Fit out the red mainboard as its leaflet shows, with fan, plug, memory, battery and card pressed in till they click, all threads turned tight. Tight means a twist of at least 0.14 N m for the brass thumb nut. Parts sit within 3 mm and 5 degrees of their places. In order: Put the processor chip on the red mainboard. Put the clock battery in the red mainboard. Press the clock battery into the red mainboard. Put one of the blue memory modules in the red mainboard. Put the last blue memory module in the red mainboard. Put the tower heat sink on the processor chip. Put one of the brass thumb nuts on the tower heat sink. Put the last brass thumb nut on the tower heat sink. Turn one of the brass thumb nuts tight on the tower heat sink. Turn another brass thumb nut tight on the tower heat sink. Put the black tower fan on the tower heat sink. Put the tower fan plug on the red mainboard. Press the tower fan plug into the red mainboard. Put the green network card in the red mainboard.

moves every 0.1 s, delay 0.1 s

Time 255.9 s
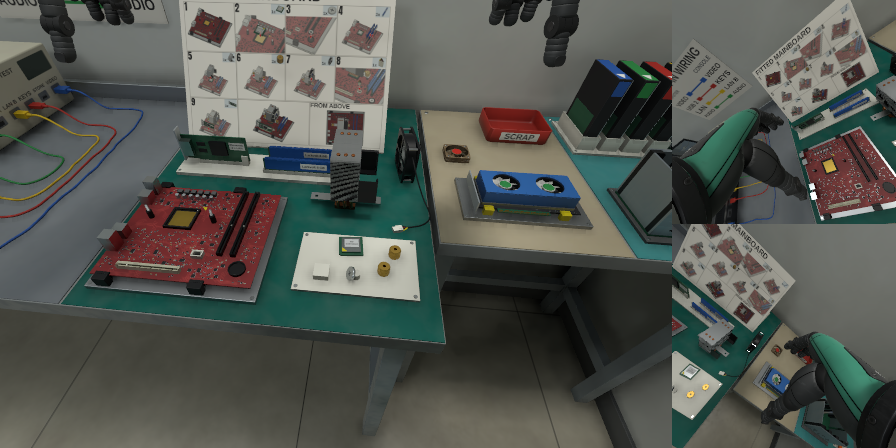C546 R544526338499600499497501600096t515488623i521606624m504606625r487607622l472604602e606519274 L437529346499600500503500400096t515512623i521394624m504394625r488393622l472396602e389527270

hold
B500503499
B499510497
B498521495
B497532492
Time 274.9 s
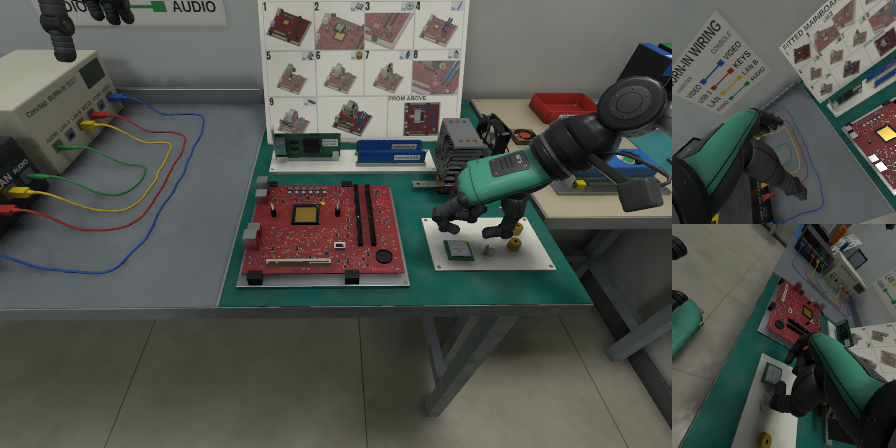C546 R546590331500600503402499521017t517524607i517569607m506543574r490540566l478539560e618536260 L437529346499600500503500400096t515512623i521394624m504394625r487393622l472396602e389526270

R499497499500535502500
R499497499500535502500
R500497500500535501500
R500497500500536501500
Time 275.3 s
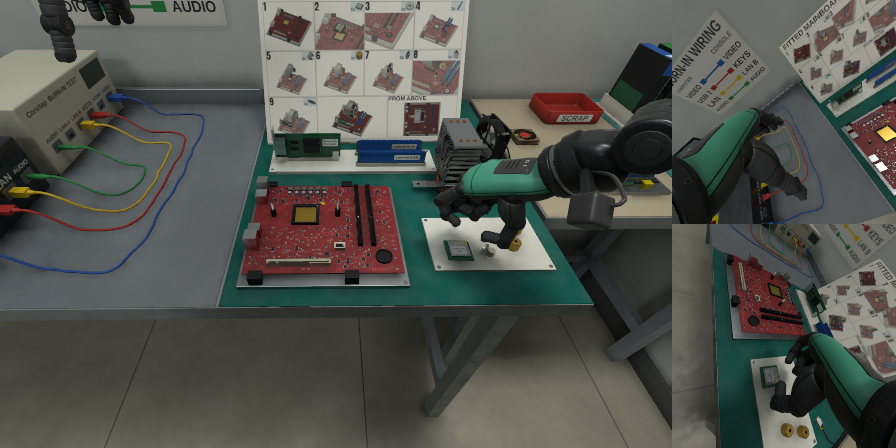C546 R546589331499600503425497566017t517524607i517569607m506543574r490540566l478539560e622535253 L437529346499600500503500400096t515512623i521394624m504394625r488393622l472396602e389526270

R499496500500536502500e498496504
R499496501500535502500
R500500501501533501500
R499507501501530501500
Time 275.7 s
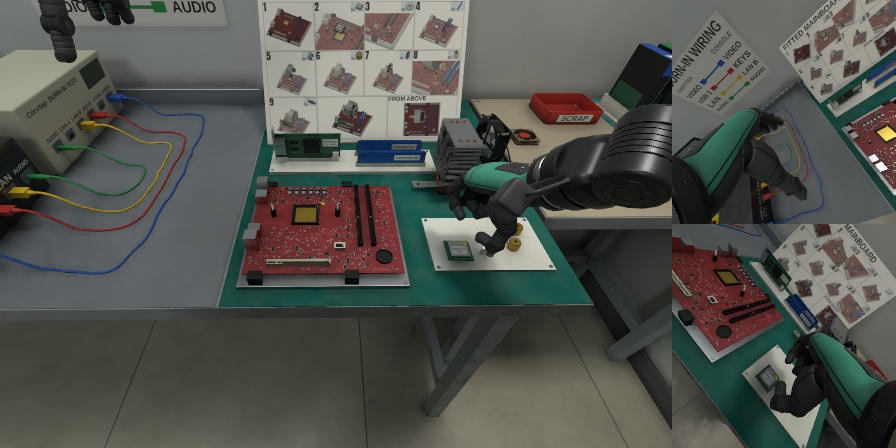C546 R546587331499600503468497595017t517524607i517569607m506543574r490540566l478539560e621534254 L437529346499600500503500400096t515512623i521394624m504394625r488393622l472396602e389527270

R499511501500522501500
R500513500499511500500
R500512500
R500506500500500500500
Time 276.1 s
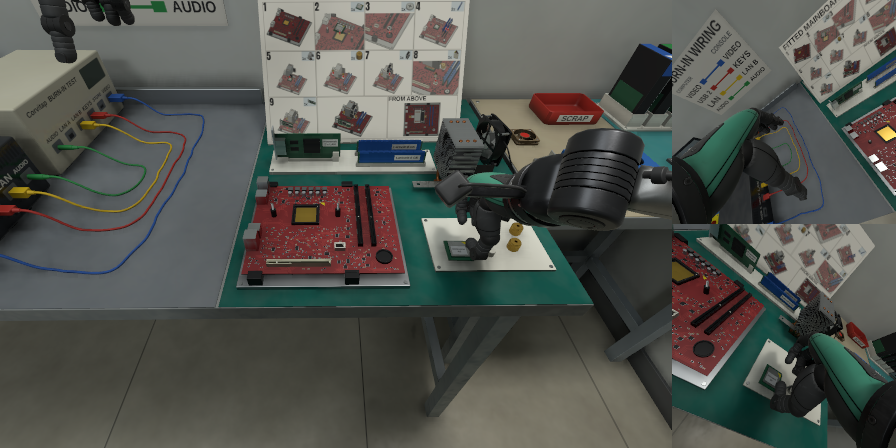C546 R546591331499600503500497600017t517524607i517569607m506543574r490540566l478539560e619536259 L437529346499600500503500400096t515512623i521394624m504394625r488393622l472396602e389527270

hold
hold
hold
R500507500
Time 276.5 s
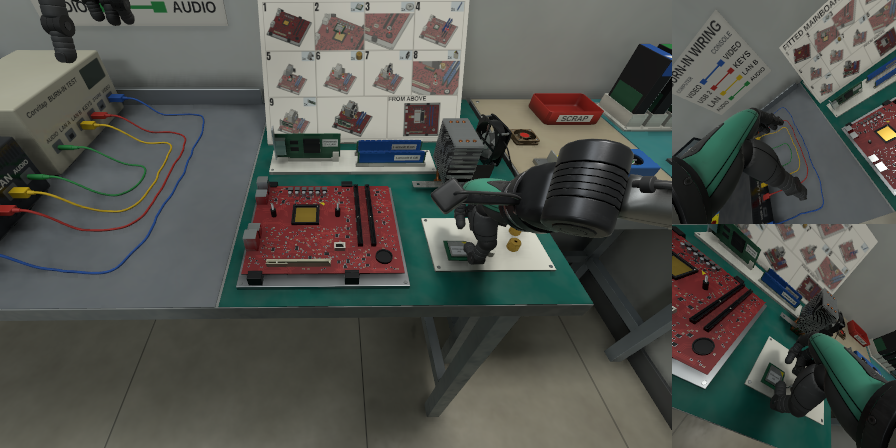C546 R546593331499600503500497600017t517524607i517569607m506543574r490540566l478539560e618537260 L437529346499600500503500400096t515512623i521394624m504394625r488393622l472396602e389527270

R500515500500501500500
R500517500
R500515501
R500509500e499499502
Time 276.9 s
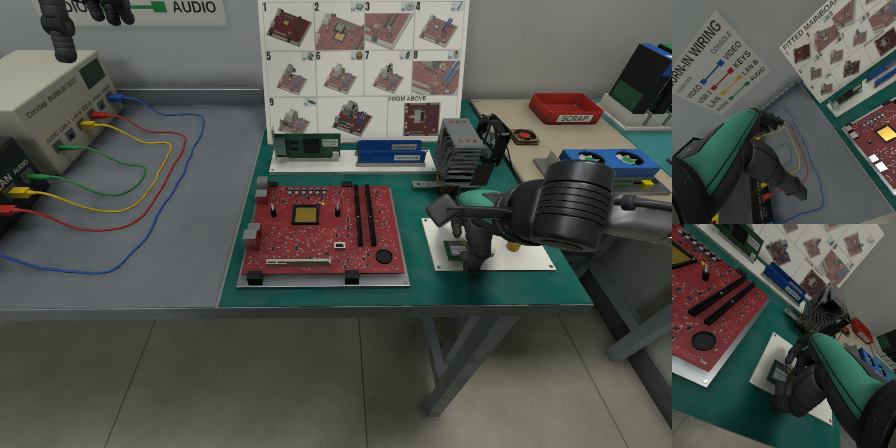C546 R546599331499600503501497600017t517524607i517569607m506543574r490540566l478539560e618538260 L437529346499600500503500400096t515512623i521394624m504394625r488393622l472396602e389527270

hold
hold
hold
Ri500495500
hold
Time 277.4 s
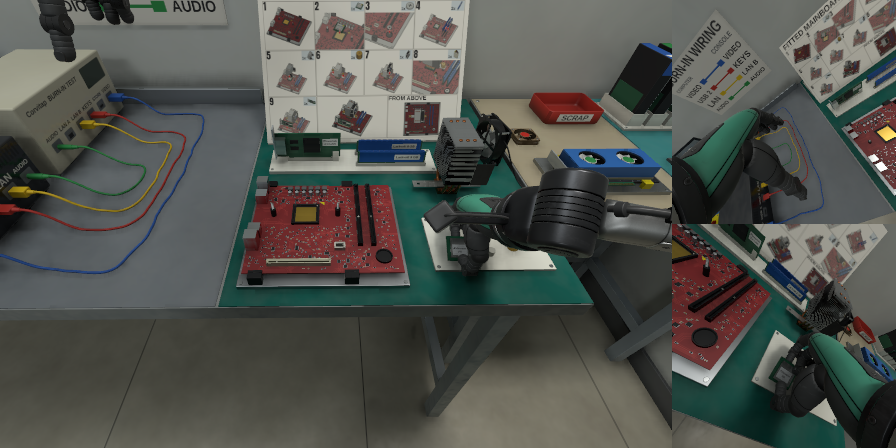C546 R546600331499600503501497600017t517524606i517569608m506543574r490540566l478539560e618538261 L437529346499600500503500400096t515512623i521394624m504394625r488393622l472396602e389526270

Ri500495500
Ri501495500
Ri501495500
Ri501495500
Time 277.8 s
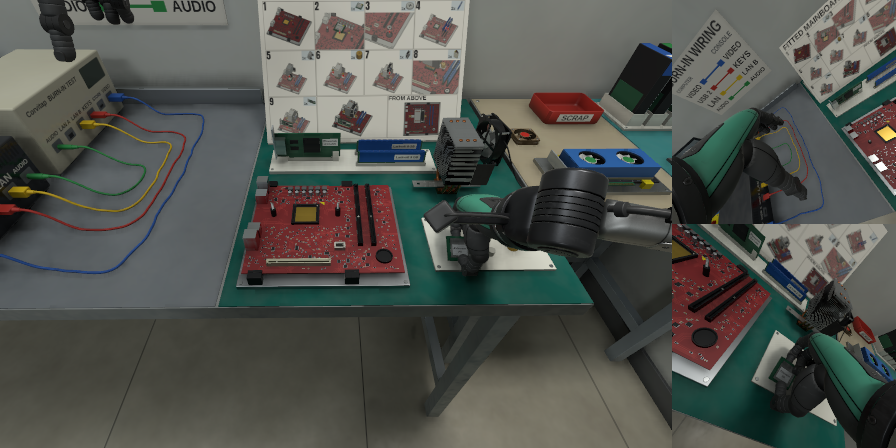C546 R546600331499600503501497600014t517524606i518564608m506543574r490540566l478539560e618538261 L437529346499600500503500400096t515512623i521394624m504394625r488393622l472396602e389526270

Rt500502500i500499499
Rt500505499i500497498m500500499r500500498l501500498
Rm500500497r500500497
Rt500504499i500496499m500500497l501500497
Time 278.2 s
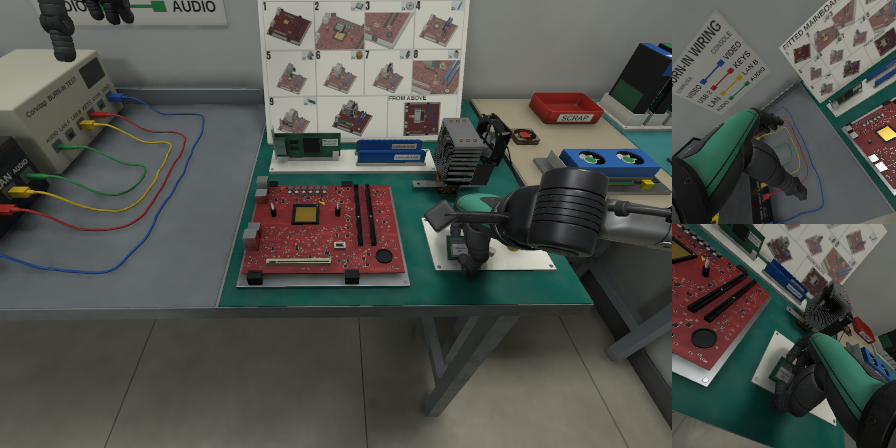C546 R546600331499600503501497600012t517525607i518562608m506543573r490540565l479539559e618538261 L437529346499600500503500400096t515512623i521394624m504394625r488393622l472396602e389526270

Rm500500497r500500497
Rm500500497l500500498
R501499502r500501498l500501498
R501496502t500502499i501498498m500500498r500501498
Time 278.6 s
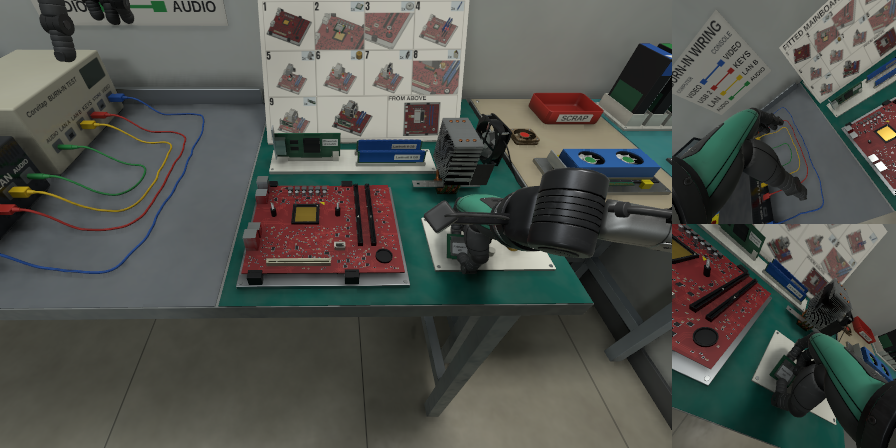C546 R546600331499600503501497600009t517528606i518560608m507544569r490540562l479539556e618538261 L437528346499600500503500400096t515512623i521394624m504394625r488393622l472396602e389526271

R500492501i501497498l500501498
R500486500t500505498i501495498m500501498r500501498
R499480499t500505498m500501498r500501498l500501498
R499476499t500506498i500495499m500500497r500501498l500501498
